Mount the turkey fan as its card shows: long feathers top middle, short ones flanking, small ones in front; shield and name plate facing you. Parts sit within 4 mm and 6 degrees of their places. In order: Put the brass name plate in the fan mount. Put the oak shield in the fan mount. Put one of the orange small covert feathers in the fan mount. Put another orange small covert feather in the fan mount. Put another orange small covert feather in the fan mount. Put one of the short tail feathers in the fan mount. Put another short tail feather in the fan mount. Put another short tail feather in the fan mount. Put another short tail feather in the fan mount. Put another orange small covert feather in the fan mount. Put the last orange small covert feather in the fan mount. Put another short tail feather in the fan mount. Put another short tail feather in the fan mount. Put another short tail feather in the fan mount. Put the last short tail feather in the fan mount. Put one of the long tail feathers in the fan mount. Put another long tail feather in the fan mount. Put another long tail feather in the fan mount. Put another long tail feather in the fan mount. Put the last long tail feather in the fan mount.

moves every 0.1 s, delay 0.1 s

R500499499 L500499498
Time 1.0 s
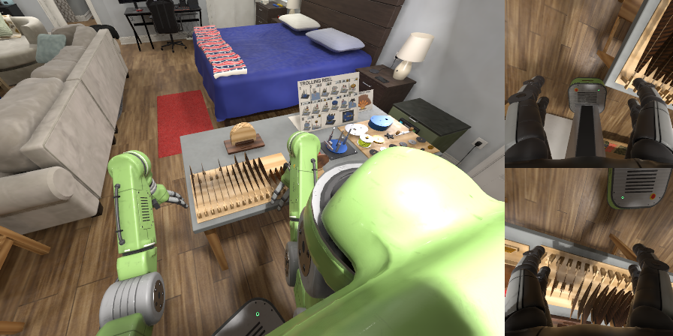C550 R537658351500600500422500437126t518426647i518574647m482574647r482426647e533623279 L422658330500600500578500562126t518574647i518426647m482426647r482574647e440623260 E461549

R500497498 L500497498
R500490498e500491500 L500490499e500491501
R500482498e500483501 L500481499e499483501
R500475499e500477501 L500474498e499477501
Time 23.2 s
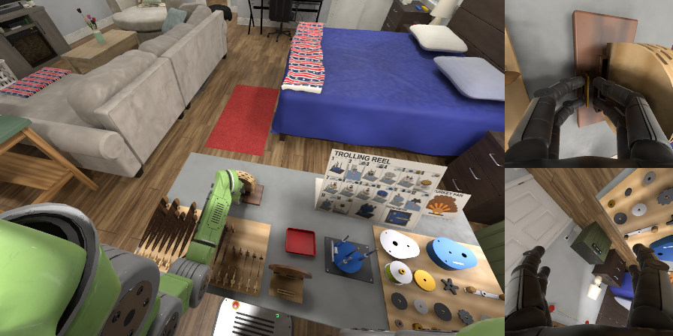C553 R694639227564577498450544575126t518426647i518574647m482574647r482426647e587629230 L483698361507593536520464591012t518514646i518486647m482486646r482514647e458644266 E512552

L499491499
L499487498499500500500
L499481494498500501500
L500476488497500501500
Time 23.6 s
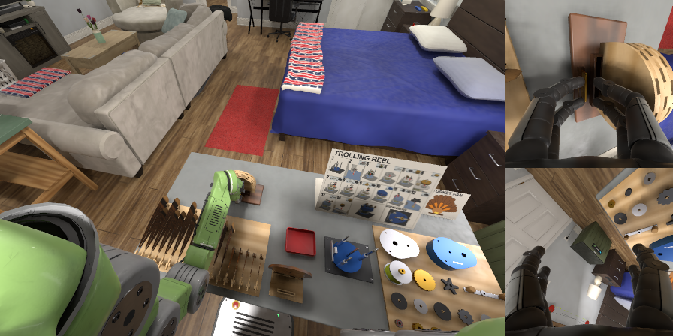C553 R694639227564577498450544575126t518426647i518574647m482574647r482426647e587629230 L483692362508592538520461590012t518514646i518486647m482486646r482514647e458645264 E512552

L505476479496500500500
L513477470495500500500
L520479463494500501500
L525481459493500501500
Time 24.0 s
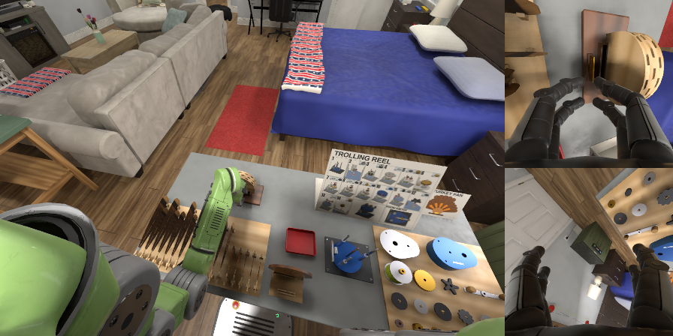C553 R694639227564577498450544575126t518426647i518574647m482574647r482426647e587629230 L487683351507594533520466592012t518514646i518486647m482486646r482514647e458643261 E512552

L528482457493500501500t500504500i500496500m500496500r500504500
L529483457493500501500
L529484456493500501500
L529485456493500501500
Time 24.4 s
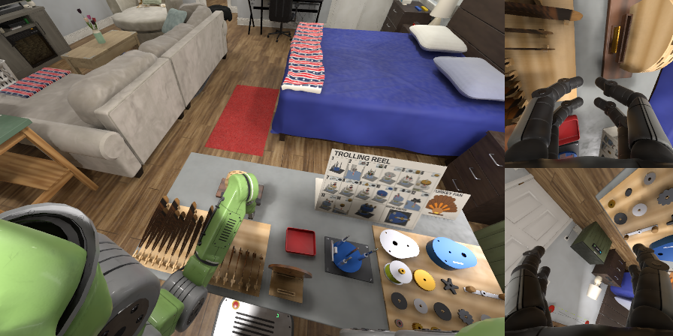C553 R694639227564577498450544575126t518426647i518574647m482574647r482426647e587629230 L499675333505597525521475595018t518517646i518483647m482483646r482517647e457641257 E512552

L529485456493500501500t500501500
L530484456493500501500
L530484456493500501500
L530485455493500501500
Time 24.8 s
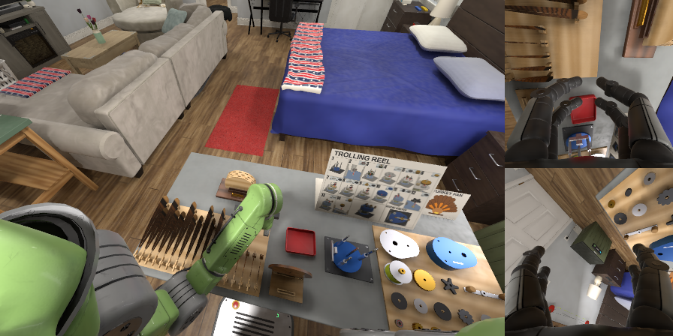C553 R694639227564577498450544575126t518426647i518574647m482574647r482426647e587629230 L512668315504599517521483596020t518518646i518482647m482482646r482518647e458638256 E512552

L529485457493501501500
L527486459493501501500
L524487463494500501500
L521489467494500501500
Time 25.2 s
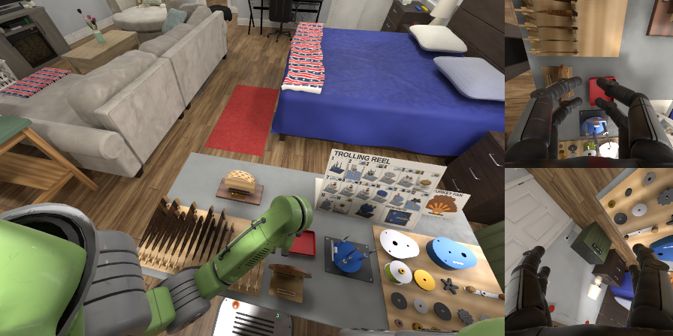C553 R694639227564577498450544575126t518426647i518574647m482574647r482426647e586629230 L524662297502600508521492597020t518518646i518482647m482482646r482518647e462632256 E512552

L518490471495500501500
L515492474496500501500
L513494476496500500500
L511497478496500500500
